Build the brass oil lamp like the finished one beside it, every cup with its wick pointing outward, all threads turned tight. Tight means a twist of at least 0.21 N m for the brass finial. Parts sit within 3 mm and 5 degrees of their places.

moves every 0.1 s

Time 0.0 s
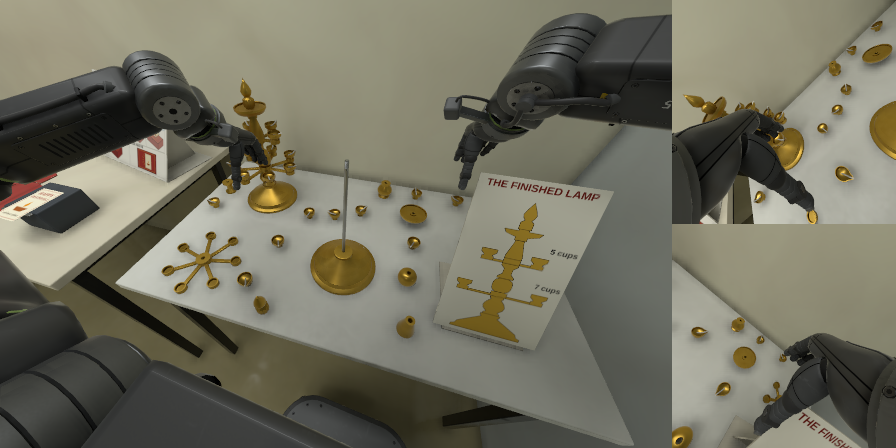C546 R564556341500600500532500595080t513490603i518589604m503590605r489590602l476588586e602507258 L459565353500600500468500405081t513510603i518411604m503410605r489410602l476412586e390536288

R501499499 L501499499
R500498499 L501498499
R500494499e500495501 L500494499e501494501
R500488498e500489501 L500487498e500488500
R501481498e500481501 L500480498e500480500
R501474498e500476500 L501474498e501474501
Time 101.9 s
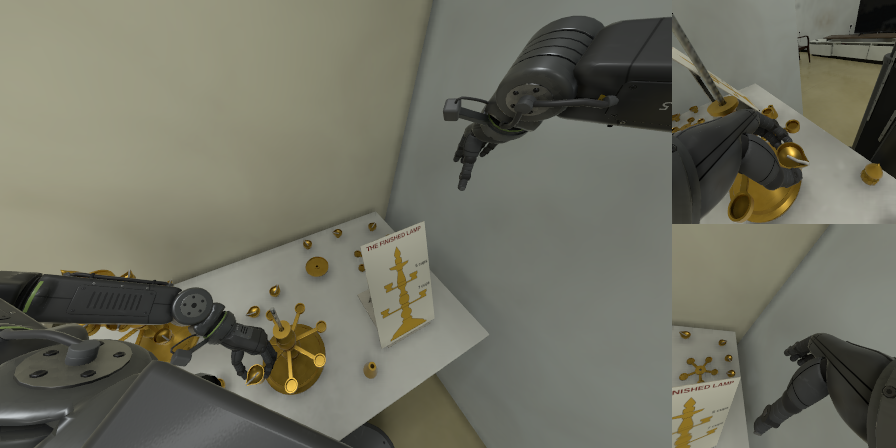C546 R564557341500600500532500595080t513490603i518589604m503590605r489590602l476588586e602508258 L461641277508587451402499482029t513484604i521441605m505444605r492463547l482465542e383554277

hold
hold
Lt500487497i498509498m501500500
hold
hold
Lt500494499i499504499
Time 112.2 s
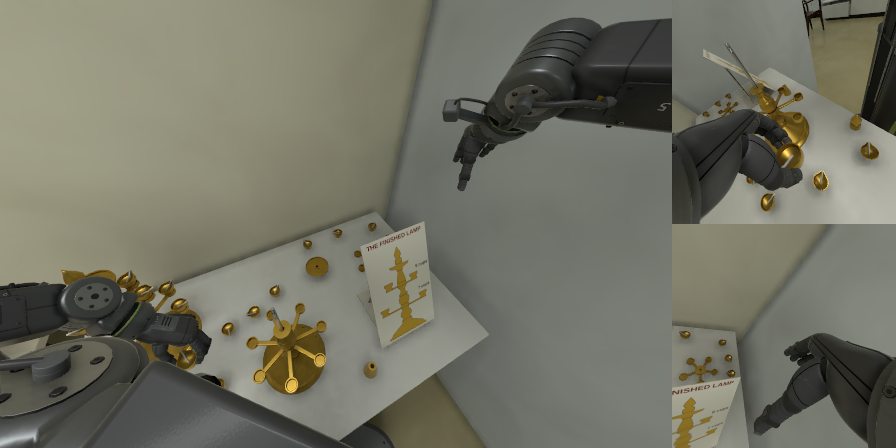C546 R564557342500600500532500595080t513490603i518589604m503590605r489590602l476588586e602507258 L432625282498596471404491475030t513484604i520442605m506442605r492464547l482465543e381532245

L549491554502509496500
L548497556502507496500
L547504556502506496500
L547513555502505495500
L543522548502504496500
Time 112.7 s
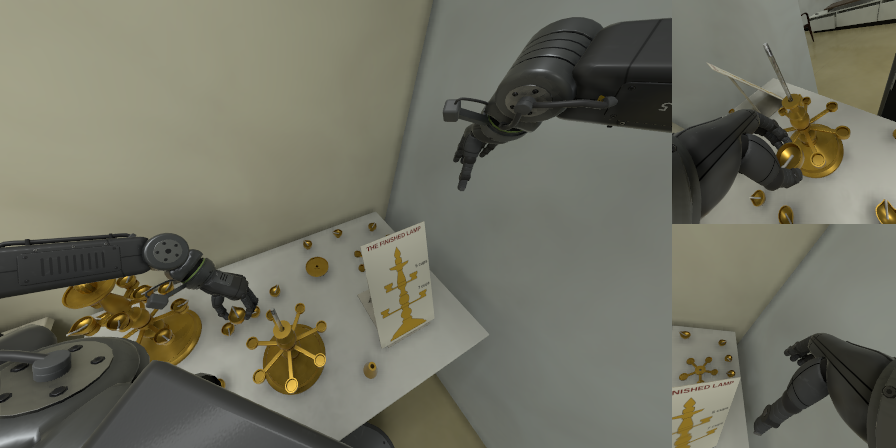C546 R564557341500600500532500595080t513490603i518589604m503590605r489590602l476588586e602507258 L450625303500596472401496486030t513484604i520442605m506442605r492464547l482465543e381546269

L537530537502503496500
L526528524502502497500
L515519512
hold
L502502501502500500500
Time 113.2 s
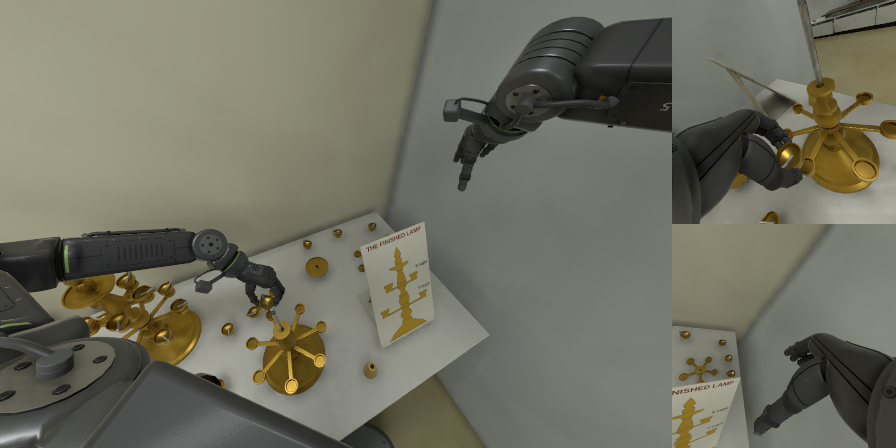C546 R564557341500600500532500595080t513490603i518589604m503590605r489590602l476588586e602507258 L461634313503596473401500489030t513484604i520442605m506442605r492464547l482465543e386557283

hold
hold
L501505495
L502511491500499500500
L503515490
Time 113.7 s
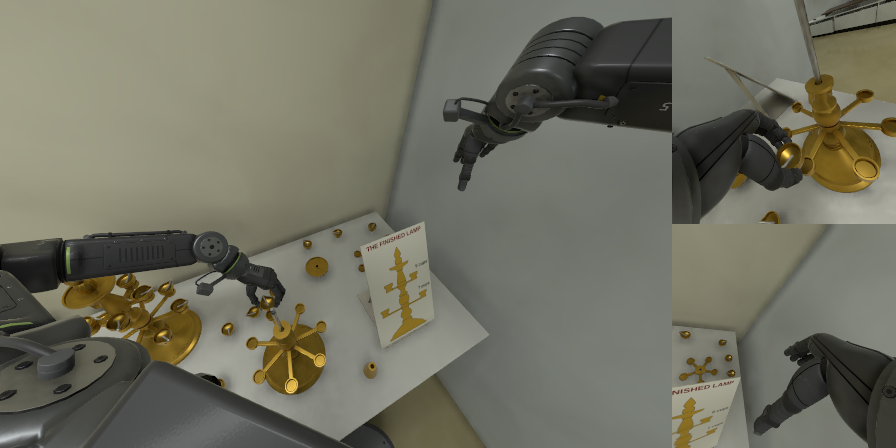C546 R564557341500600500532500595080t513490603i518589604m503590605r489590602l476588586e602507258 L461636313503597474401500489030t513484604i520442605m506442605r492464547l482465543e386557283

L502515491
L501512495
L501509497
L501507498
L501506499
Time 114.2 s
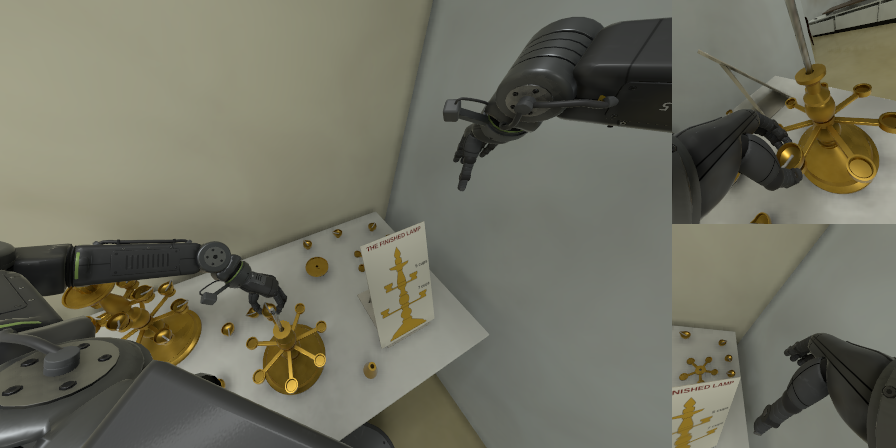C546 R564557341500600500532500595080t513490603i518589604m503590605r489590602l476588586e602507258 L461641311504597474401500488030t513484604i520442605m506442605r492464547l482465543e387559284

hold
L500502499
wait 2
Lt501490498i500504499m499505498
Lt500497500i500501500m500502500
Lt500501500i500499500m500499500
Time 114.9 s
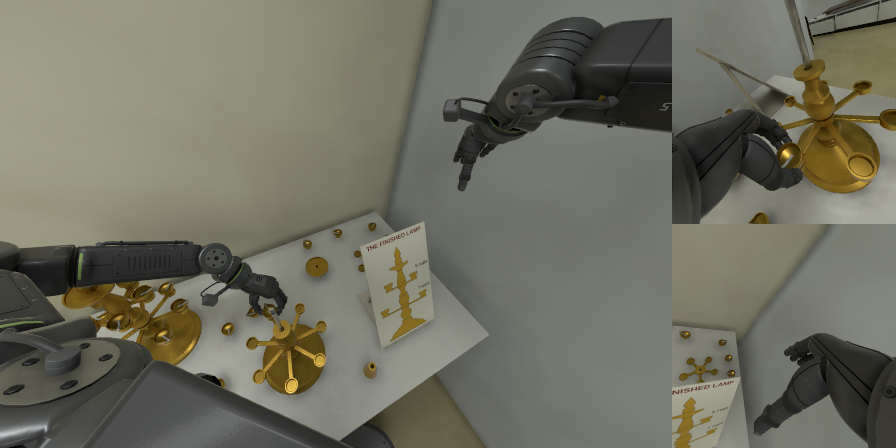C546 R564557341500600500532500595080t513490603i518589604m503590605r489590602l476588586e602507258 L461642311504597474401500488031t513485604i520441605m505442605r492464547l482465543e387560285

Lt500501500i500499500
Lt500502500i500498500m500498500
Lt500502500i500498500m500497500
Lt500505500i500494500m500493500r500500501l500500501
Lt500507500i500491500m500490500r500502503l501502502
Lt500504500i500492500r500501505l500501504
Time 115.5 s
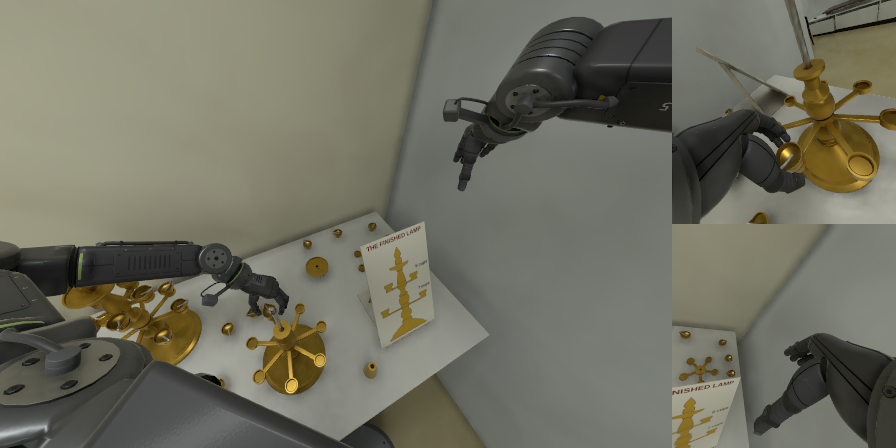C546 R564557341500600500532500595080t513490603i518589604m503590605r489590602l476588586e602507258 L461642311503597474401500488046t513491604i520433605m506432606r492466549l482466544e387560285

Lr500501503l500501503
Lr500500502
Lr500500502l500500501
Ll500500501
Lr500500502l500500501
Lr500500502l500500501
L501498499l501500501
L501496499l501500501
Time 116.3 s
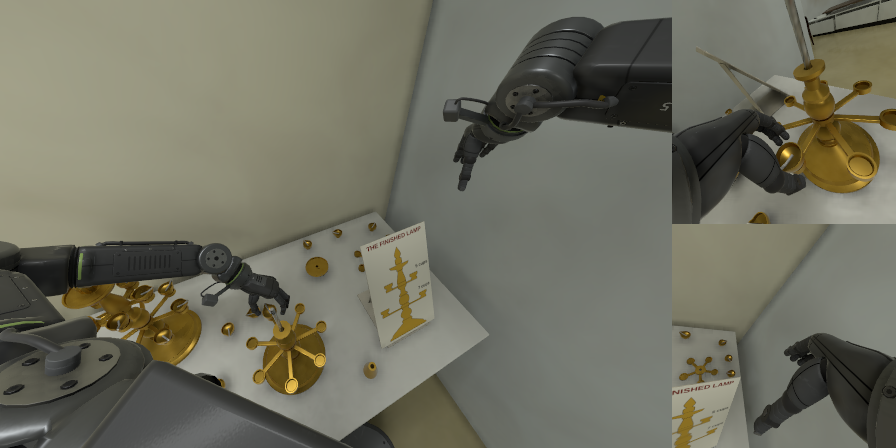C546 R564557341500600500532500595080t513490603i518589604m503590605r489590602l476588586e602507258 L461642311503597474401500488050t513492604i520430605m506430605r492466555l482467548e387560285

L501489499r500500501l500500501
L501482500l500500501
L501472506502500501500l500500501
L502464516503500503500
L504461532506500506500
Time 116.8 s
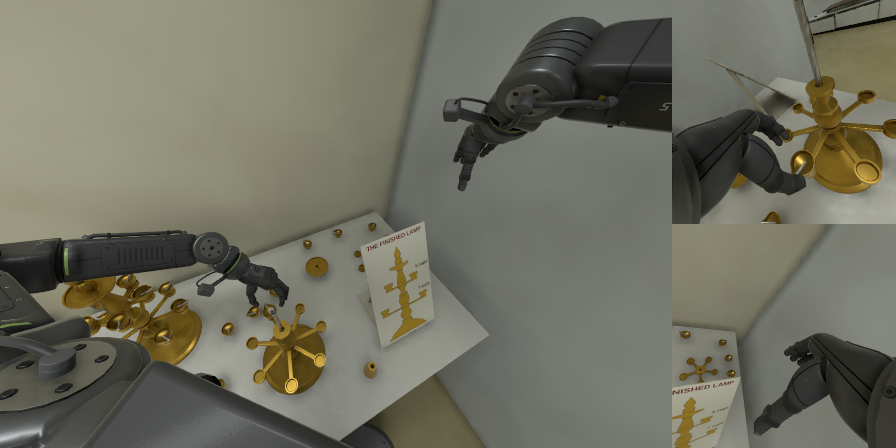C546 R564557341500600500532500595080t513490603i518589604m503590605r489590602l476588586e602507258 L462633314502597476401499488050t513492604i520430605m506430605r492466555l482467550e386557283

L506461546508500509500
L507466557510499511500
L508472563510498511500
L508478567511497510500
L509484569511496509500e527509538
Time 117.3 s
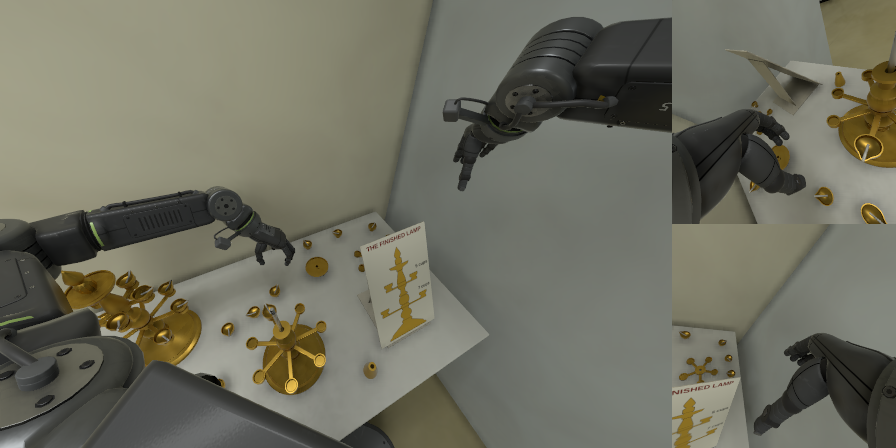C546 R564557341500600500532500595080t513490603i518589604m503590605r489590602l476588586e602507258 L464621338489599489402487485050t513492604i520430605m506430605r492466555l482467550e391560292

L509491570511494508500
L510498570511493507500
L511506569511491506500
L512514567511490504500
L512525564511488502500
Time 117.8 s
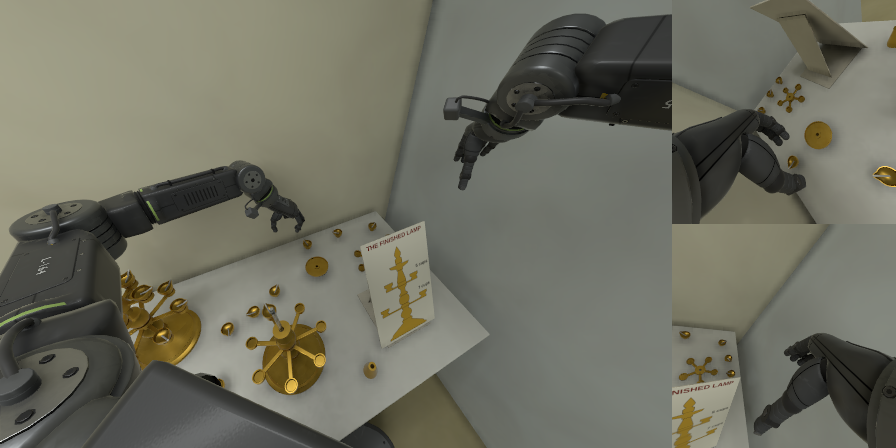C546 R563556341500600500532500595080t513490603i518589604m503590605r489590602l476588586e602507258 L468622367481598500406482472050t513492604i520430605m506430605r492466555l482467550e403563306

L513535559512487501500
L513545552512485499500
L513553544513483498500e534525515
L513560534514482497500e531528510
L512564525514481497500e529530505
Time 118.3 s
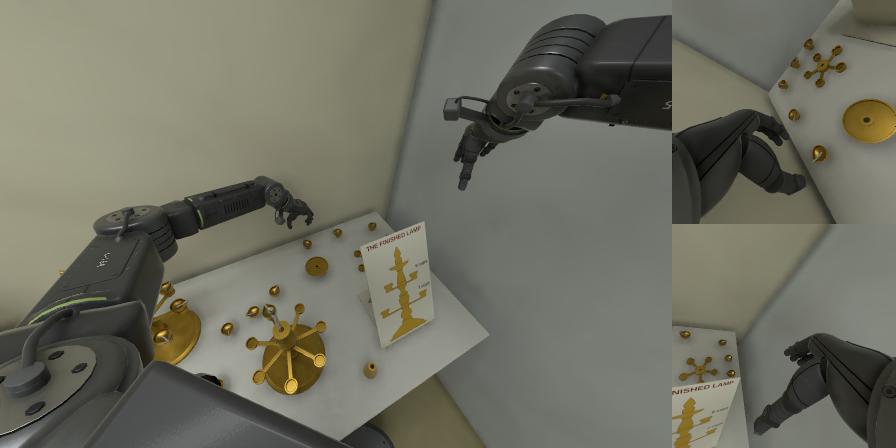C546 R563556341500600500532500595080t513490603i518589604m503590605r489590602l476588586e602507257 L473641387482598510414490450050t513492604i520430605m506430605r492466555l482467550e417572314

L511563514513482496500
L510556506512485497500
L507538501509490498500
L505521498
hold
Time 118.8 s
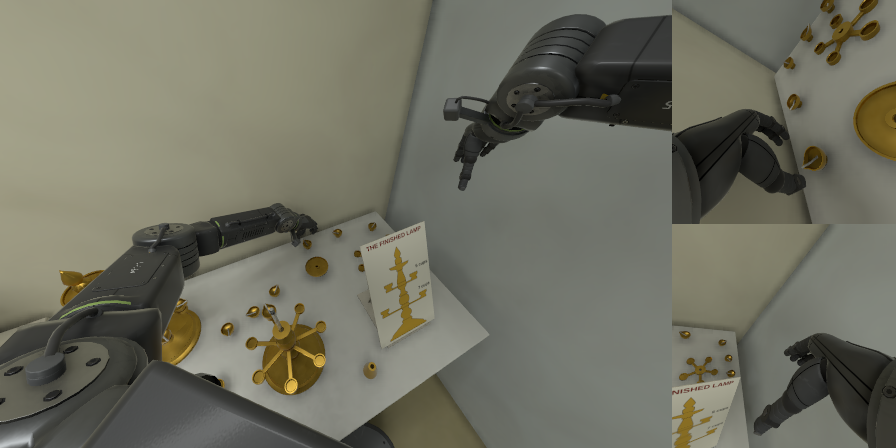C546 R563556341500600500532500595080t513490603i518589604m503590605r489590602l476588586e602507257 L476658390483597519424499435050t513492604i520430605m506430605r492466555l482467550e425583313

hold
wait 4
L500499498
hold
hold
L502513498
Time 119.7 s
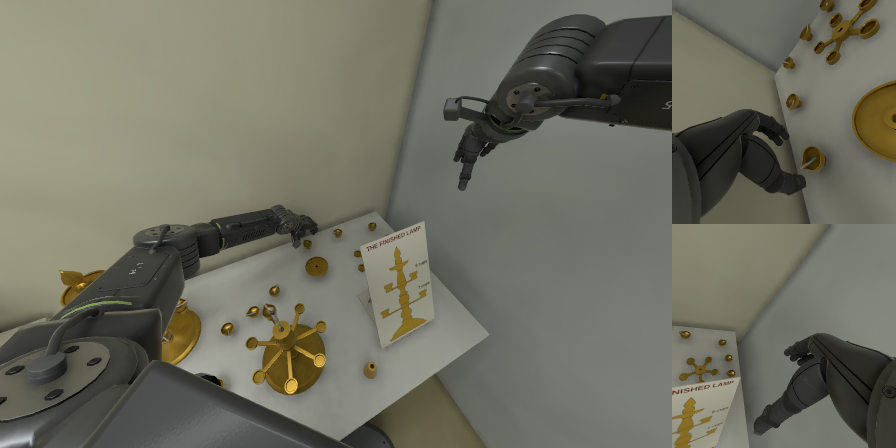C546 R563556341500600500532500595080t513490603i518589604m503590605r489590602l476588586e602507257 L476659390483596520424500435050t513492604i520430605m506430605r492466555l482467550e425583313

L504527498
L503535500
L501533502
L499523501
L499512500
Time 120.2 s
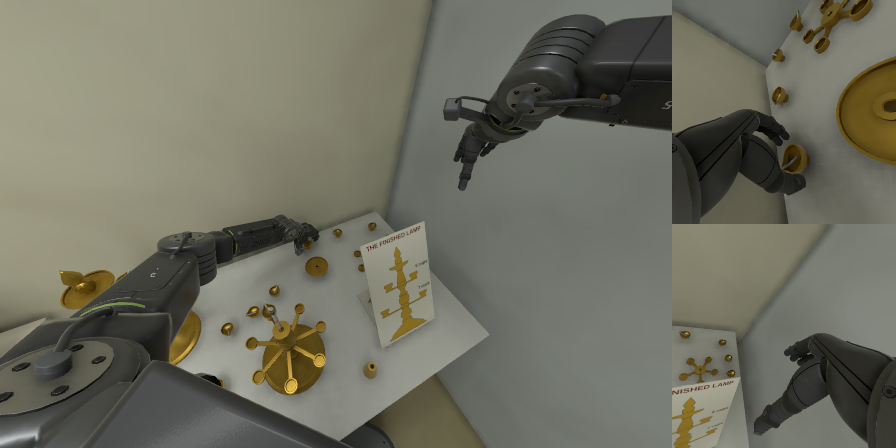C546 R563557341500600500532500595080t513490603i518589604m503590605r489590602l476588586e602507257 L476670390483597519424499435050t513492604i520430605m506430605r492466555l482467550e432589313

hold
hold
hold
hold
Lt500495500i500505500m500505500
hold
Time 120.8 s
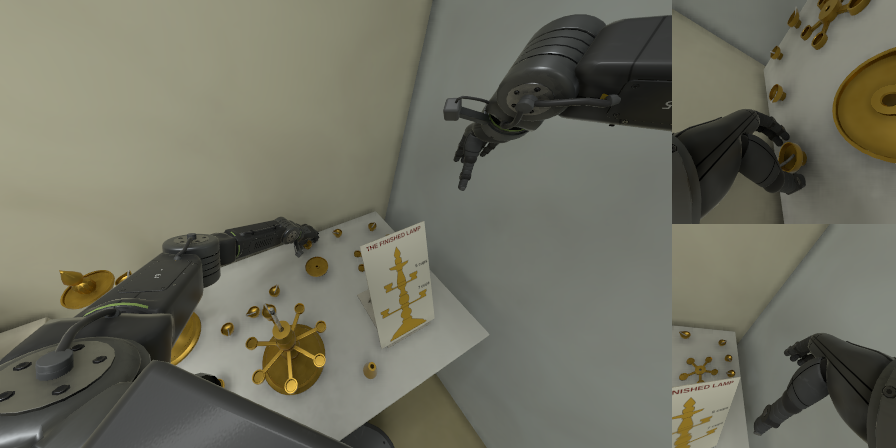C546 R563556341500600500532500595080t513490603i518589604m503590605r489590602l476588586e602507257 L476671391483596520424500435045t513490604i520432605m506432606r492466555l482467550e433590313

Lt500495500i500505500m500505500
Lt500496500i500505500m500506500
Lt500496500i500505500m500506500
Lt500496500i500505500m500506500
Lt500496500i500505500m500506500
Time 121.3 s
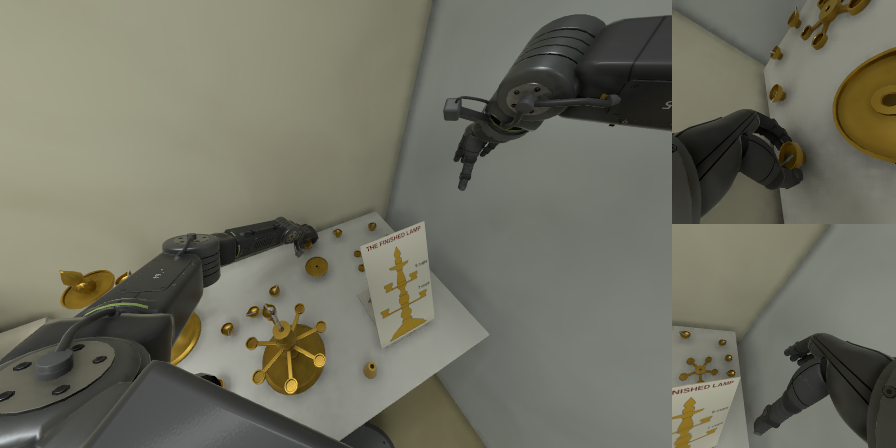C546 R563556341500600500532500595080t513490603i518589604m503590605r489590602l476588586e602507257 L476671391483596520424500435032t513485605i520439605m505440606r492466555l482467550e433590313

Lt500501500i500505500m500506500
Lt500496500i500501500m500502499
Lt501491498i499502499m500502498r500500498l500500499
Lt501485497i499503499m500503498l501500498
Lm500505498r500500497
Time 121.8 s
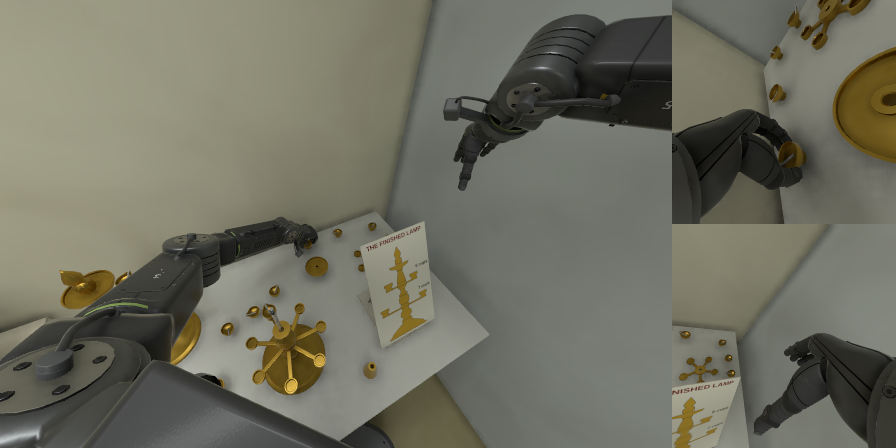C546 R563556341500600500532500595080t513490603i518589604m503590605r489590602l476588586e602507257 L476671391483596520424500435030t513483604i520440605m506441605r492466554l482467548e433590313

L500496498i499507499m499507498l501500498
L501490498r500500498l500500498
L503480496500501500500r500500498l500500498
L507469493500503500500
L511459485499508501500t500488498r500500498l500500498e476478502
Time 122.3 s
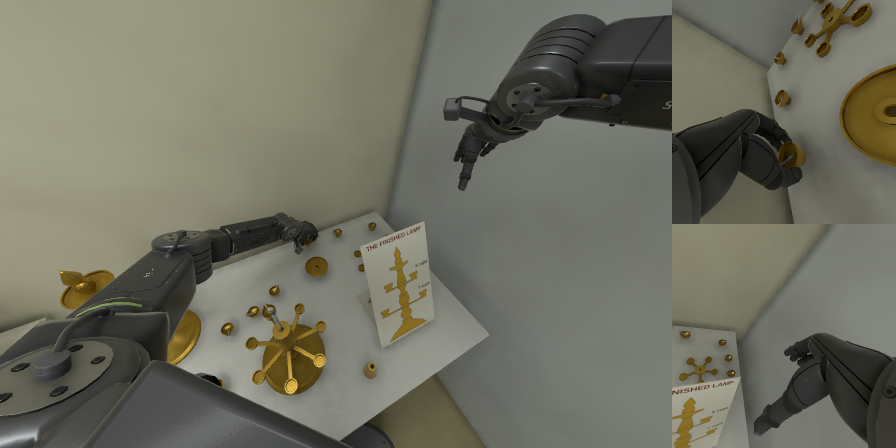C546 R563556341500600500532500595080t513490603i518589604m503590605r489590602l476588586e602507257 L477665390483596520423500437029t513483604i520440605m505442605r492466551l482467546e430587313

L516453474498514501500e472473501
L517451463497518502500r500500498l500499498
L516452454497521503500
L513455448497522503500
L510458443498523503500r500499499l500499499
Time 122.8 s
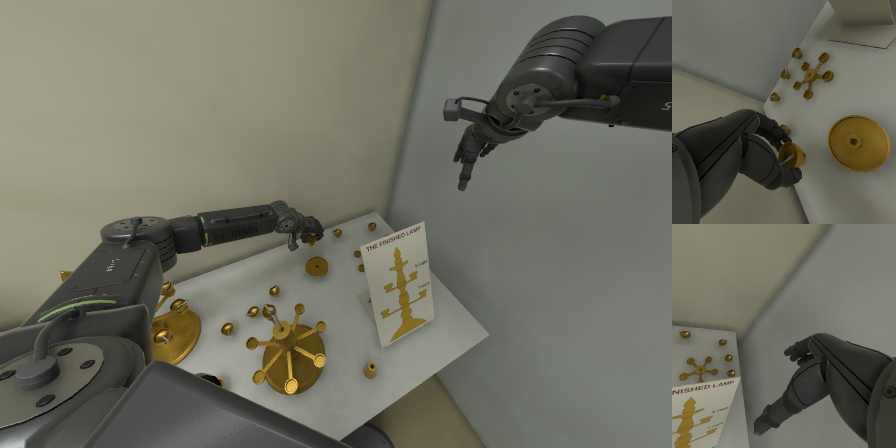C546 R563557341500600500532500595080t513490603i518589604m503590605r489590602l476588586e602507257 L483647375485596522409495458029t512483604i520441605m505442605r492466549l482466543e417577312

L506462440498523502500
L503465438498523502500
L501469436498522501500
L499473434498522501500r499499499
L497477433499522499500
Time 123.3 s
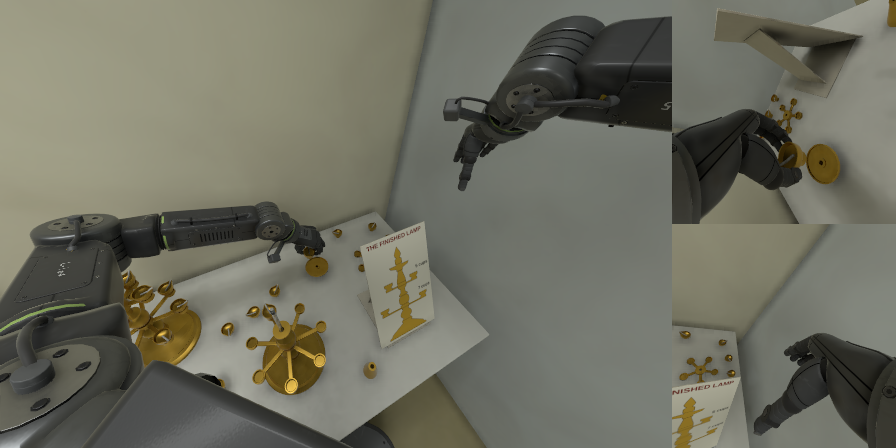C546 R563557341500600500532500595080t513490603i518589604m503590605r489590602l476588586e602507258 L484634350490596525401493487029t512483604i520441605m505442605r492465548l482465543e404569305

L495481432499521498500
L493486431499521497500
L492492430499520496500
L492501436499518496500
L493511445499516496500
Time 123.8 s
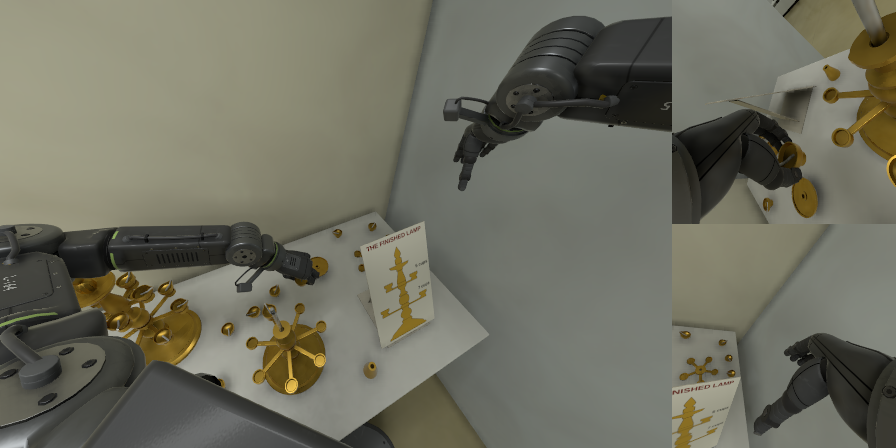C546 R564557341500600500532500595080t513490603i518589604m503590605r489590602l476588586e602507258 L481630325501596527401497514029t512483604i520441605m505442605r491464547l482465543e393563294

L495514460499512497500
L497511476
hold
hold
L501500498
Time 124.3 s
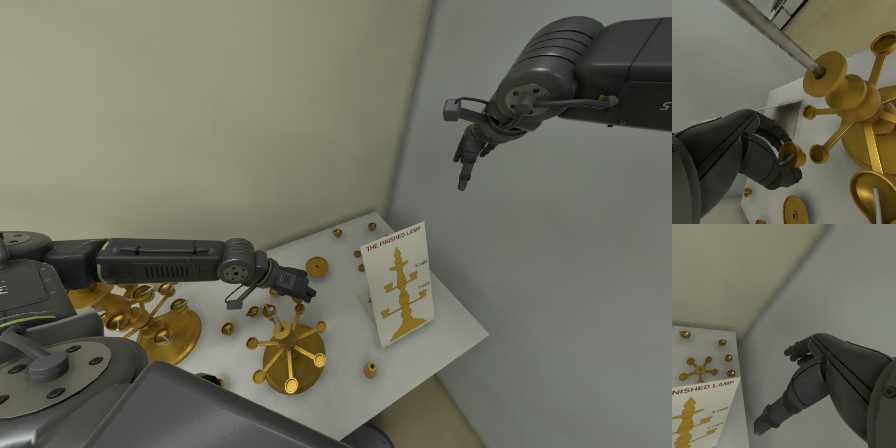C546 R564557341500600500532500595080t513490603i518589604m503590605r489590602l476588586e602507258 L480634317505596526403499523029t512483604i520441605m505442605r491464547l482465543e391563291

hold
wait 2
L500505495497499500500
L500511491495499501500
L500515491495499501500
L500515492496499501500
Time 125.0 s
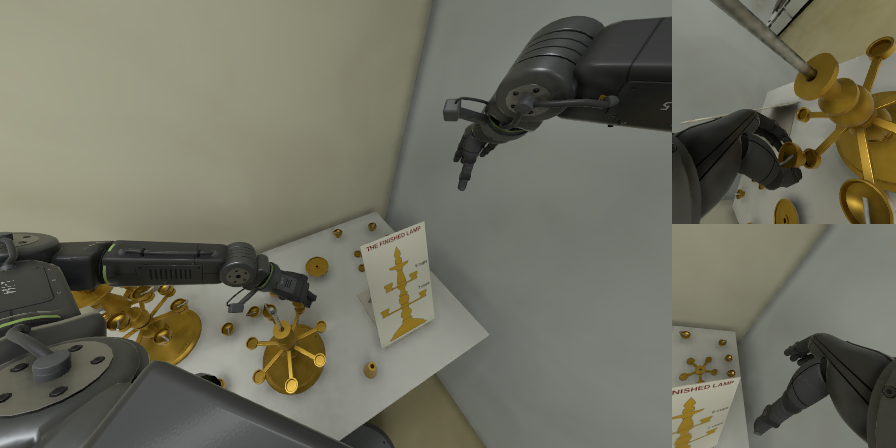C546 R564557341500600500532500595080t513490603i518589604m503590605r489590602l476588586e602507258 L480637315504598521402500522029t512483604i520441605m505442605r491464547l482465543e391564291

L500512495
L500509497t500488498m501505499
L500507498
L500506499e503501504
L500505499e502499504
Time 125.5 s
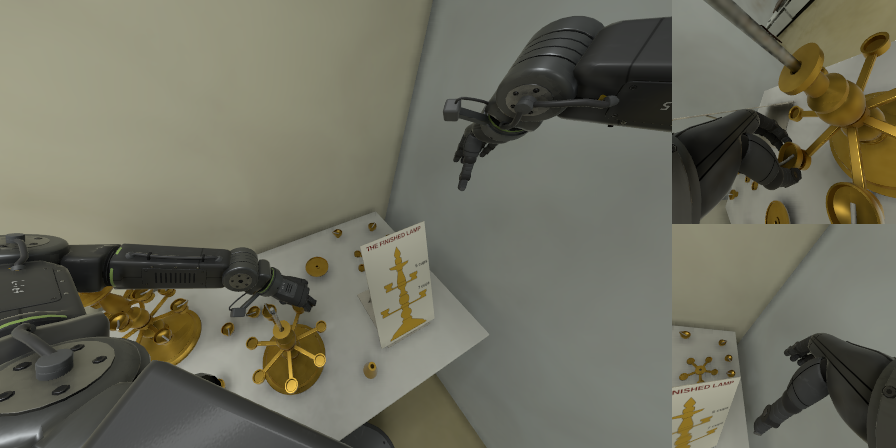C546 R564557341500600500532500595080t513490603i518589604m503590605r489590602l476588586e602507258 L480641314504598520402500521030t512483604i520441605m506441606r491464547l482465543e392566292

hold
hold
hold
hold
Lt501491499i500505499m500505499
Lt500497500i500502500m500502500
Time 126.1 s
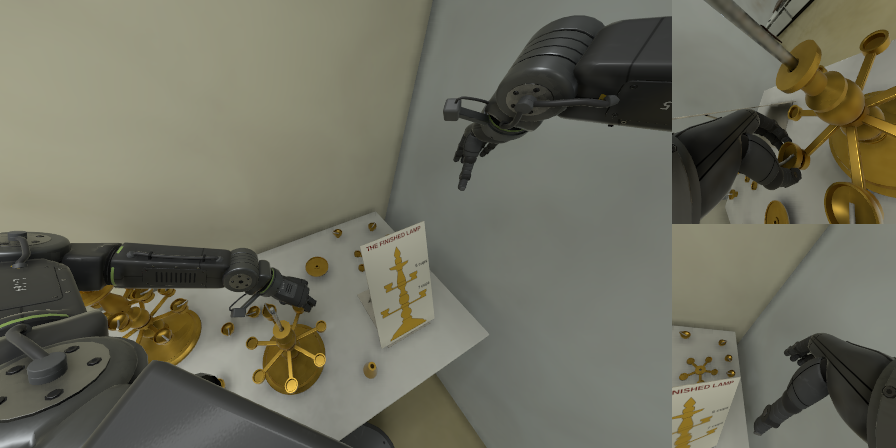C546 R564557341500600500532500595080t513490603i518589604m503590605r489590602l476588586e602507258 L480641314504598520402500521030t512483604i520441605m506441606r491464547l482465543e392565293

Lt500501500i500499500m500499500
Lt500501500i500498500m500498500
Lt500502500i500498500m500498500
L501499499t500502500i500497500m500497500
Lt500505500i500494500m500493500r500500501l500500501
Lt501507500i500491500m500490500r500501504
